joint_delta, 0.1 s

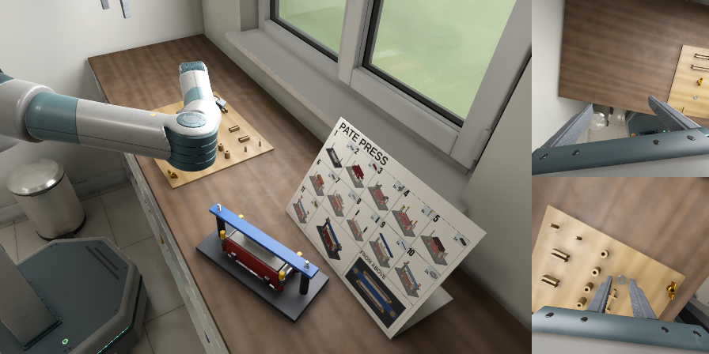R joints 77 62 -86 116 -99 86 -37, 520 -353 37, 0 0 -100, -100 -2 0, 38. L joints 109 37 -94 81 104 -99 45, 676 257 292, 0 0 -100, 0 -100 0, 128. Torso joints 660. Base. Camera -72 -1119 795, 56 48 -68, 65 -76 0

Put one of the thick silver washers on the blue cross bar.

R488499496499489489501500
